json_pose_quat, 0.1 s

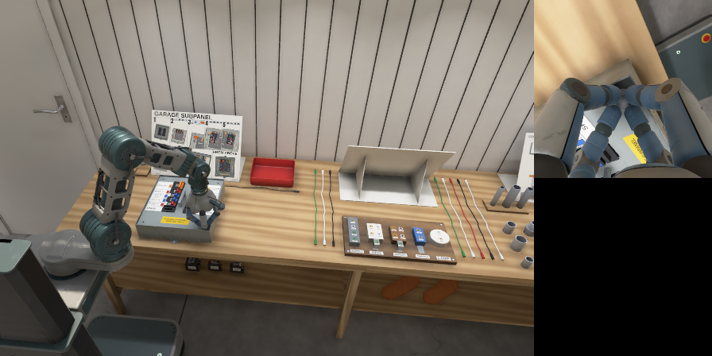R 310 -383 894, 0 0 -100, -28 96 0, 13, tips 0 -16 157, 16 0 157, 0 16 157, -16 0 157. Base. Camera -635 -696 1939, 76 6 -65, 9 -100 1
{"arm": {"position": [0.310, -0.383, 0.894], "rotation": [0.002, -0.139, 0.990, 0.001], "gripper": 0.013, "thumb": [0.000, -0.016, 0.157], "index": [0.016, 0.000, 0.157], "middle": [0.000, 0.016, 0.157], "ring": [-0.016, 0.000, 0.157]}, "base": [0.000, 0.000, 0.000]}

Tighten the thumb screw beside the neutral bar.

{"arm": {"position": [0.310, -0.384, 0.889], "rotation": [0.001, -0.140, 0.990, 0.002], "middle": [0.000, 0.016, 0.158], "ring": [-0.016, 0.000, 0.158]}}
